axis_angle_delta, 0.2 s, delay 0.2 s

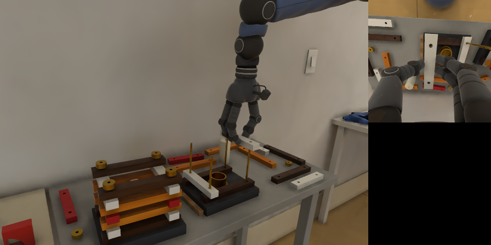R 618 -289 180, 0 -1 -100, 30 95 0, 20, tips 0 -22 176, 15 21 178, -15 21 178. Base. Camera 261 379 456, 63 -72 -31, -75 -66 2

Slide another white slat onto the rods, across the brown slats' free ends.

position: 0.0 -0.1 -5.0; rotation: 0.96 -0.28 0.00 2.3; gripper: 0.5; thumb: 0.0 2.0 -0.8; index: 0.0 -1.7 -0.6; middle: 0.0 -1.5 -0.5
base: 0.0 0.0 0.0
